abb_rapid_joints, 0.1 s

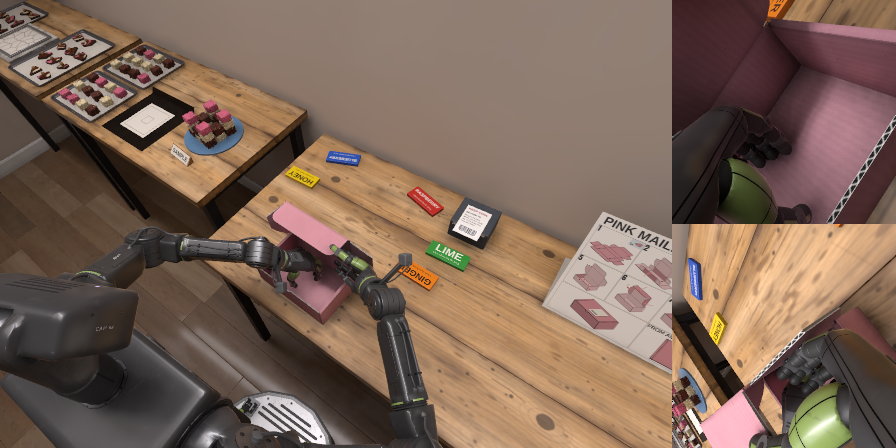R joints 37 42 -45 104 79 -44 121, 517 -54 1001, 17 98 5, 47 -4 -88, 57, tips 19 7 124, 20 78 125, 4 81 125, -13 78 122, -27 79 109. L joints 50 32 -74 99 35 -61 38, 474 55 820, -4 4 -100, -85 52 5, 52, tips 15 -13 124, 21 -79 126, 4 -83 126, -12 -81 121, -28 -83 110. Torso joints 460. Base. Camera 97 -395 1842, 47 38 -80, 55 -83 -8
T_ROB_R: MoveAbsJ [37.4,42.4,-45.1,103.7,78.7,-44.0,121.0], vmax, fine, tool0;
T_ROB_R: g_MoveTo 57.5;
T_ROB_R: Set_thumb [19.2,7.1,124.4];
T_ROB_R: Set_index [20.0,77.7,125.3];
T_ROB_R: Set_middle [4.2,81.4,125.0];
T_ROB_R: Set_ring [-12.8,78.1,121.8];
T_ROB_R: Set_little [-27.0,79.3,109.3];
T_ROB_L: MoveAbsJ [49.5,31.5,-74.4,99.5,34.7,-60.8,37.9], vmax, fine, tool0;
T_ROB_L: g_MoveTo 52.3;
T_ROB_L: Set_thumb [15.1,-13.5,124.3];
T_ROB_L: Set_index [21.4,-78.6,125.5];
T_ROB_L: Set_middle [3.7,-83.0,125.6];
T_ROB_L: Set_ring [-12.4,-80.6,121.2];
T_ROB_L: Set_little [-27.7,-83.2,109.6];
Set_torso [459.8];
Set_base [0.0,0.0,0.0];

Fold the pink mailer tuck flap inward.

T_ROB_R: MoveAbsJ [36.1,41.1,-45.8,100.2,80.3,-43.9,119.3], vmax, fine, tool0;
T_ROB_R: g_MoveTo 44.9;
T_ROB_R: Set_thumb [15.5,12.1,124.2];
T_ROB_R: Set_index [20.9,81.1,125.3];
T_ROB_R: Set_middle [4.1,81.3,125.0];
T_ROB_R: Set_ring [-12.8,77.3,121.7];
T_ROB_R: Set_little [-27.1,78.7,109.2];
T_ROB_L: MoveAbsJ [49.2,31.2,-75.1,97.8,36.1,-61.3,37.2], vmax, fine, tool0;
T_ROB_L: g_MoveTo 53.3;
T_ROB_L: Set_thumb [15.4,-13.7,124.2];
T_ROB_L: Set_index [21.4,-85.6,125.5];
T_ROB_L: Set_middle [3.7,-77.0,126.6];
T_ROB_L: Set_ring [-12.4,-80.4,121.2];
Set_base [0.1,0.0,0.0];
